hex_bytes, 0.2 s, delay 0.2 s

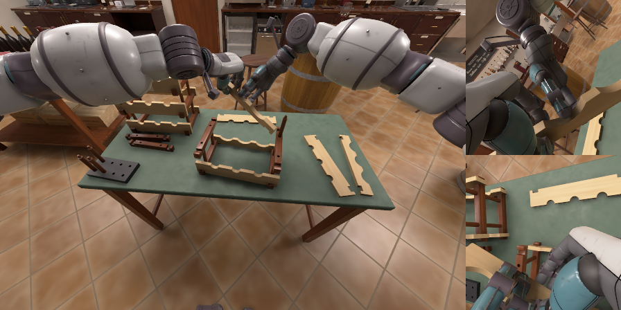R 36 306 539, -75 38 -54, 4 84 54, 25, tips 22 33 154, 30 78 155, 6 78 155. L -9 282 557, 1 86 51, -75 35 -57, 8, tips 22 -43 153, 32 -71 155, 6 -72 154. Base. Head 5 50. Camera 593, 0 77 64, 100 0 0

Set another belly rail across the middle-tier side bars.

80180A7EC800800800BF57FD7D38027FA8257FF8018217FF800800800800800800FFF800800800800800800800800800800800800800800
